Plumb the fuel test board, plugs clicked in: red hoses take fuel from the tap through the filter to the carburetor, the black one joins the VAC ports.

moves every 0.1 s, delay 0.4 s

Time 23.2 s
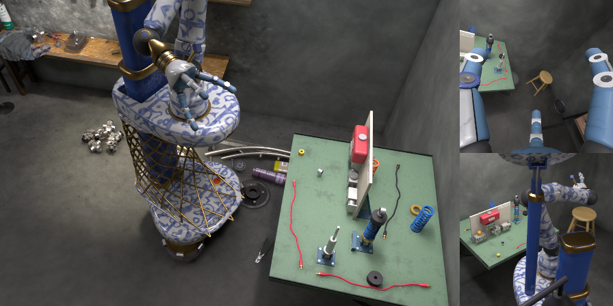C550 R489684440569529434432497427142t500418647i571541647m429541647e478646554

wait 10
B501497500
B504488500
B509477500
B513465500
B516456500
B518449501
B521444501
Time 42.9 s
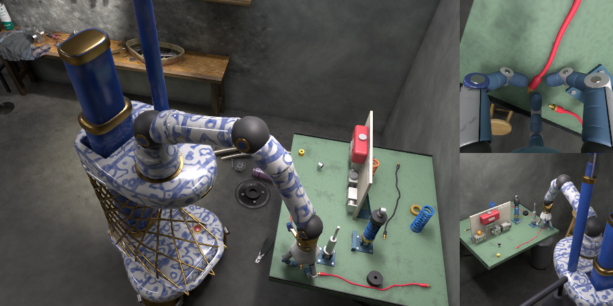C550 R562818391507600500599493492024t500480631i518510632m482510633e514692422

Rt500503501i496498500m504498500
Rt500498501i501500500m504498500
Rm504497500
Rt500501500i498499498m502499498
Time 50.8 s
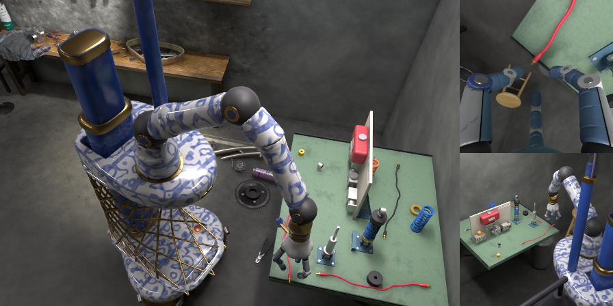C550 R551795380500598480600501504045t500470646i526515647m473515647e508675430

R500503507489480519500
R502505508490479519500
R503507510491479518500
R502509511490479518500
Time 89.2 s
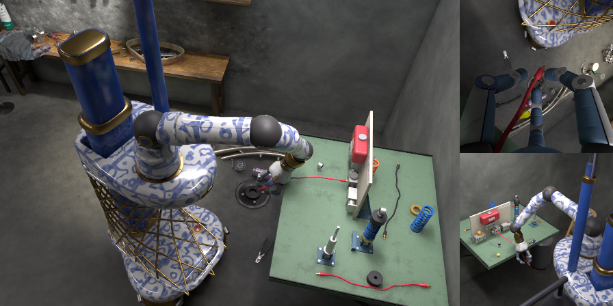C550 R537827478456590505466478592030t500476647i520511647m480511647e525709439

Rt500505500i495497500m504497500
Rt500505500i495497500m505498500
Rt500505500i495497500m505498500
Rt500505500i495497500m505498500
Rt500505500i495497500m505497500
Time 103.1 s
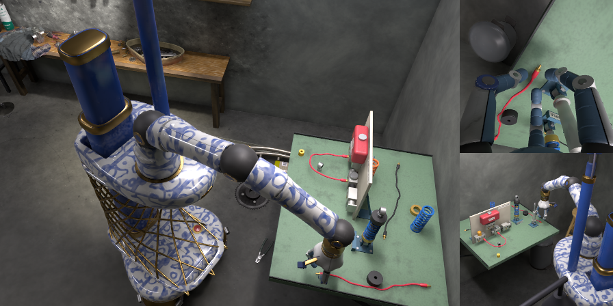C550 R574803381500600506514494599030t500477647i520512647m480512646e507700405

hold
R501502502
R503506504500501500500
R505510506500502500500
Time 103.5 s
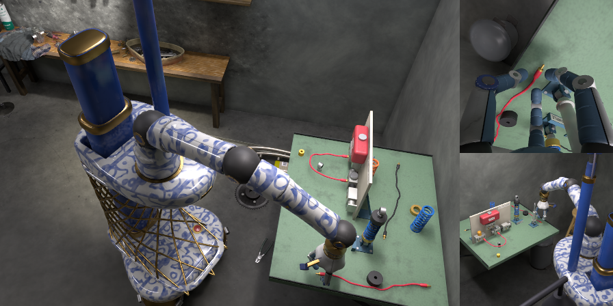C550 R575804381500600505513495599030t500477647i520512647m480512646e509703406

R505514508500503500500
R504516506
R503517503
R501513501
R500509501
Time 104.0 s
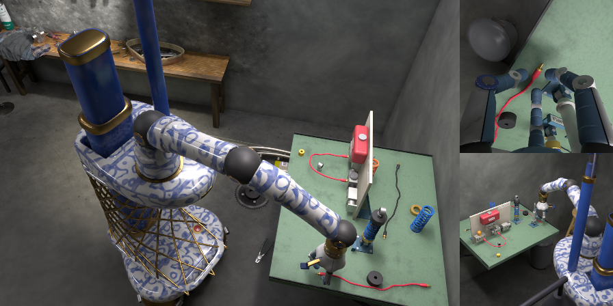C550 R577807383500600505515495599030t500477647i520512647m480512646e511706407

hold
R500504501
R500504501501500500500t500499501
hold
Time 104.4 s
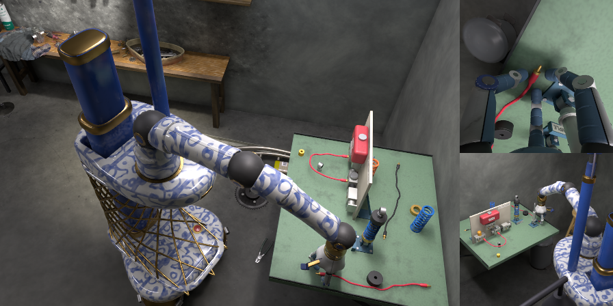C550 R578813384500600505516495599030t500478646i520512647m480512646e512710408

Rt500501501i498498500m502499501
R498502500501501500500t500504501i496497500m504498501
R497501499501502500500
Rt500505500i495497500m505497500
R498502500t500506500i495497500m505496500
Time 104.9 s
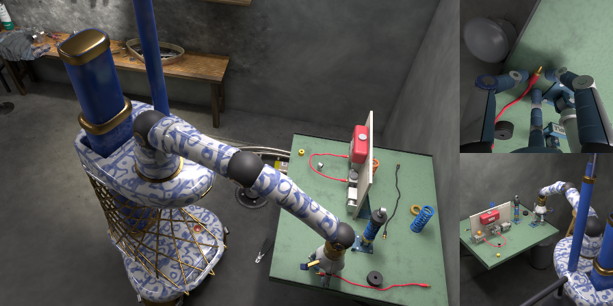C550 R578813384501600504517496598029t500478646i520512647m480512646e512710408

Rm505496500
Rt500505500i495497500m505497500
Rt500500499i499500499m506496499
Rt500500499i500500499m506496499
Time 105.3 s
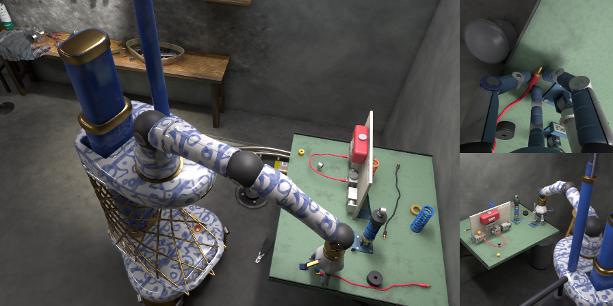C550 R577813384501600505518495598021t500482647i516509647m484510647e511709407

Rt500502499i498499499m503498499
Rt500506498i494496498m506497497
Rt500509497i491495496m508496495
Rt500508497i492495496
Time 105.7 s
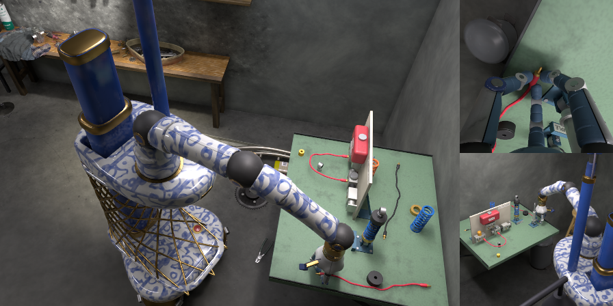C550 R577813384501600505518495598013t500485647i512507647m487507648e511709407

R498502501
R492500501
R484497502500502501500
R471494504500505501500
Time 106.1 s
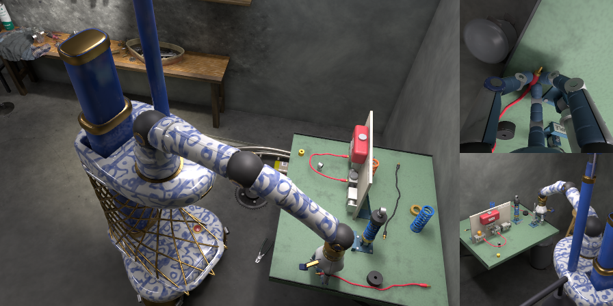C550 R577813383501600505518495598009t500486647i509507646m490507647e511709407

R459491505500507501500
R451490507500509502500t500506497i497496498m505495497
R448491508500510503500
R446493509499510502500
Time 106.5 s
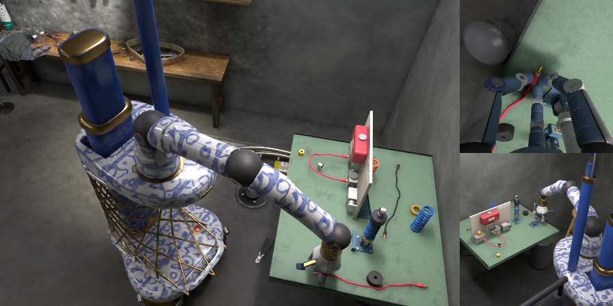C550 R573813384501600505520495598007t500486647i507506645m492507646e508702406

R445495510499510501500
R447500512498507500500
R450506514497502497500
R457514516496496493500i498497498m504496497
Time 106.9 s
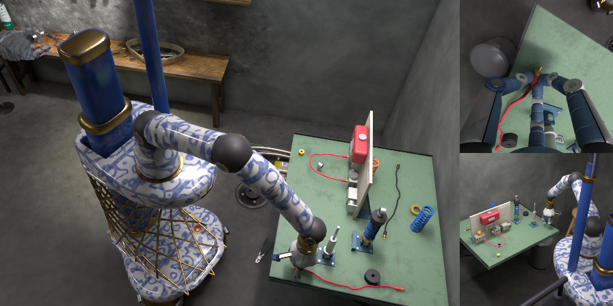C550 R552809387499600504533497594007t500486647i507506645m492507646e499684406

R465521517497491490500t500505498i499497499m503496498
R471526517499488489500
R475527516501488489500
R481523512502491492500i498497499m504496498
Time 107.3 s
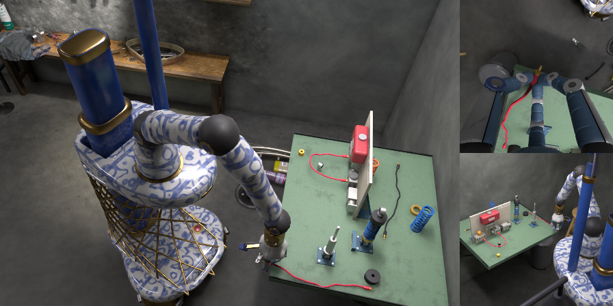C550 R530810393503600499540500592007t500486647i507506645m492507646e494674408

R487516508501495496500m503496498
R493508503
R498502501500499500500
hold
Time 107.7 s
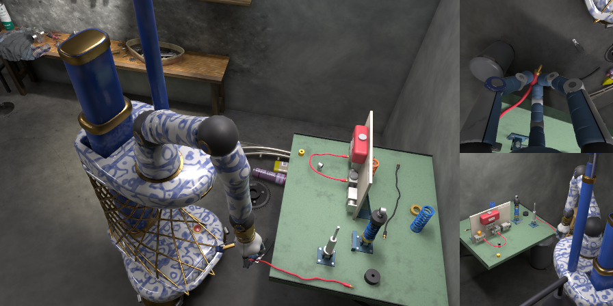C550 R518821400519598499524496597007t500486647i507506645m492507646e494680404

hold
hold
hold
Rt500501499i503500500m498499499
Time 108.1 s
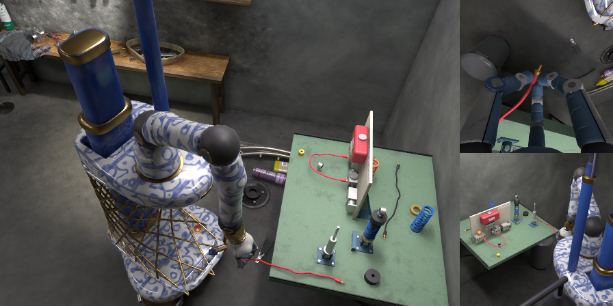C550 R516824401521598500521495598007t500486647i507506645m492506646e495681403

Rt500492499i511505501m490504500
Rt500487500i516508501m485507501
Rt500487500i515507501m486507501
hold
hold
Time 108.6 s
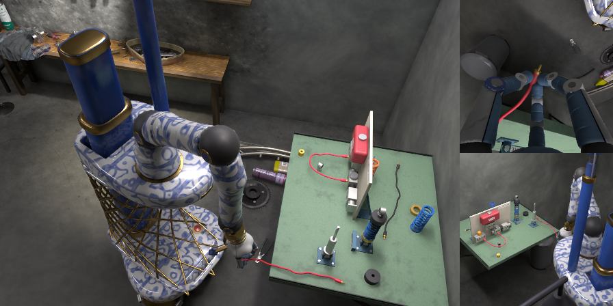C550 R516824401521598500521495598008t500485647i508506645m491507646e495681403

hold
Ri500501500
hold
R500499500
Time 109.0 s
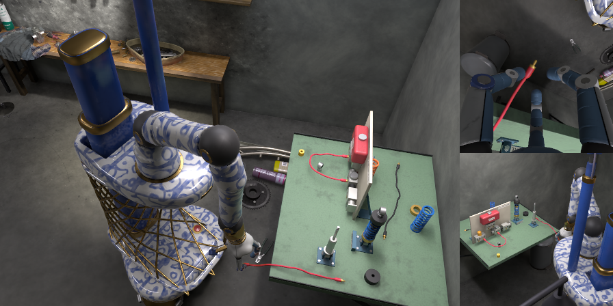C550 R516824401521598500521495598039t500472646i524513646m477513646e495681403

R501493499500499501500
R502487499499497504500
R503487498498492510500
R505492498498488515500
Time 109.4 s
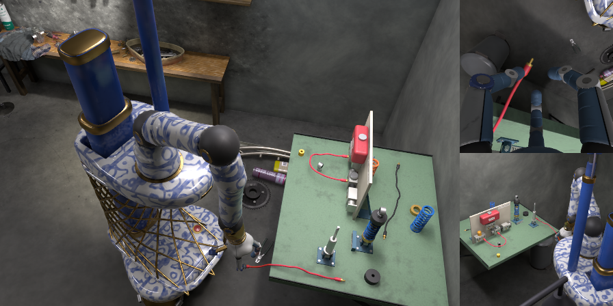C550 R516824401521598500521495598040t500472646i524514646m476514646e495681403

R506497497499485518500
R507500497501484519500e508511500
R507501497503485519500
R507501497505485519500
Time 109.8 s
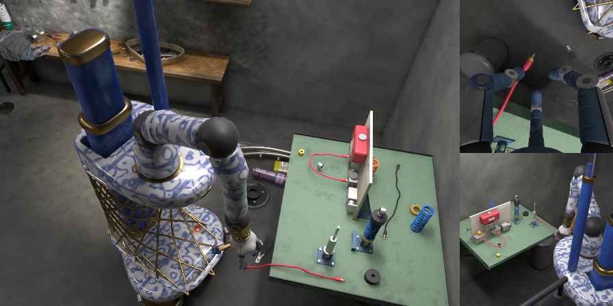C550 R516820400511599500513499599040t500472646i524514646m476514646e494677406

R506501497507486518500
R505501497508487516500
R504500498507490512500
R502500499505494507500
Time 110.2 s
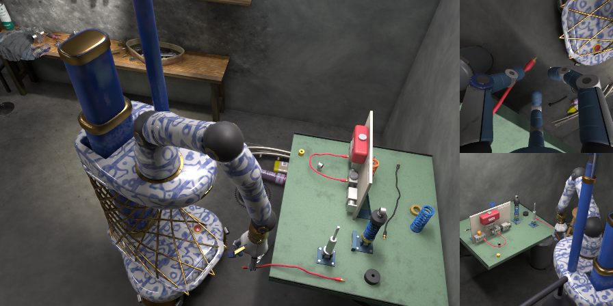C550 R519820400484599502491496599040t500472646i524514646m476514646e498681406

R501500500502497503500
hold
hold
hold
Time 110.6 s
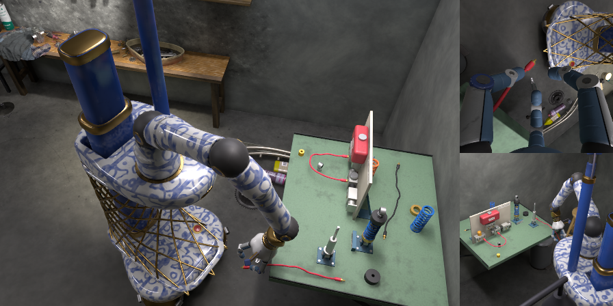C550 R520820399464593508476482595040t500472646i524514646m476514646e501691402

R500503496500502502500t500505500i496497500m504498500
R501507493501503503500t500506498i492495497m508496497
R501514492501503503500t500501500i499499500m501499500
R500518494500502502500t500503499i496498499m503498499
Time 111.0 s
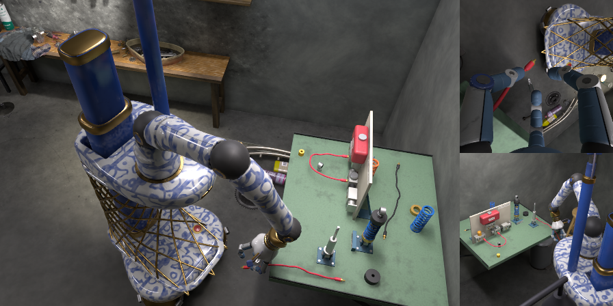C550 R520820399462592509474481595040t500472646i524514646m476514646e501693402

R500517497t500510497i488493495m512493495
R500512499t500501500i499499500m501500500
R499506500t500506498i491495497m509495497
Rt500495503i507504504m493504504
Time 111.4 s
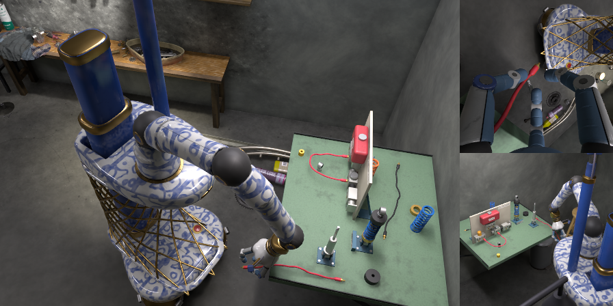C550 R520825396459590511479478595031t500476646i520512646m480511645e503700400

Rt500496502m494503503
hold
Rt500502501i499499501m501500501
R501503501500500502500t500505500i496497500m504498500
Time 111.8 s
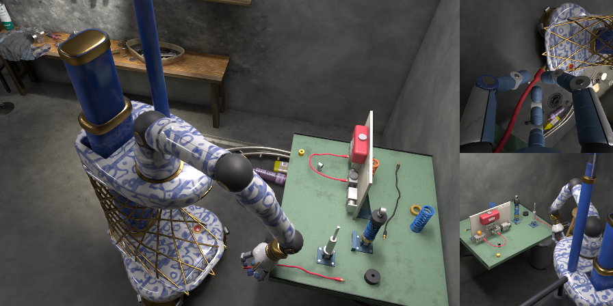C550 R520829396458590511479479595017t500481644i513508644m487508644e504703400

R501506501500499503500i495497500
R500505501t500506500i495497500m505497500
R499502500t500505500i495497500m504497500
Rt500505500i495497500m504497500
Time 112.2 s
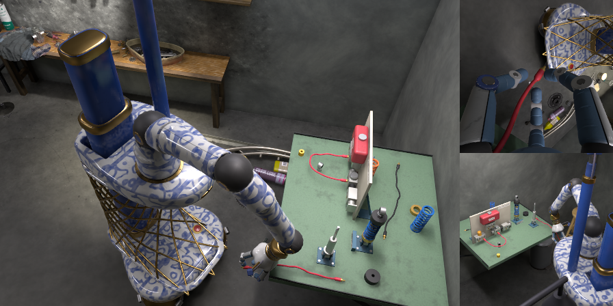C550 R520829396458590511479479595024t500480647i517510647m483510647e504704400

R500500500500500501500t500505500i494497500m505497500
Rt500505500i499500499m505498500
Rt500506500m505498500
Rt500500499m505497499
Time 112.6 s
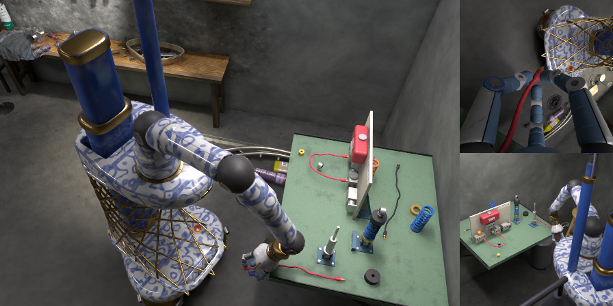C550 R520830396456589511479478595014t500485647i513507647m487508647e505706401

Rm505497500
Rt500508496i491494495m507495495
Rt500518491i480488488m517490487
Rt500522489i476486484m521488483
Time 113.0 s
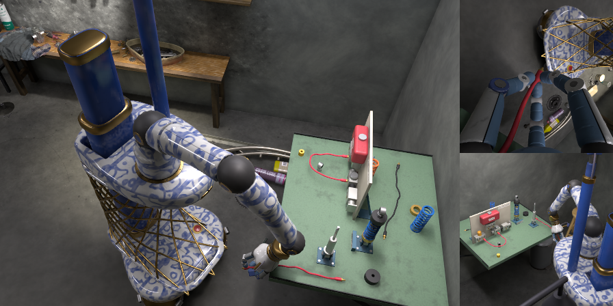C550 R520830396456589511479478595008t500489648i512508647m492505647e505706401

hold
hold
Rt500519489i477485483m521486482
Rm522485482
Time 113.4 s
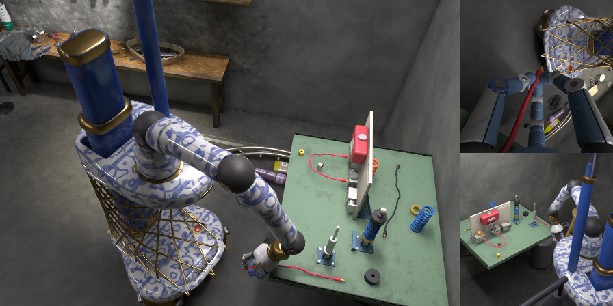C550 R520830396456589511479478595004t500490646i510508646m494505646e505706401

Rt500520488i476484482m522485481
hold
Rm523485481
Ri475483481m524484480
Rt500521487i474483480m524484479
hold
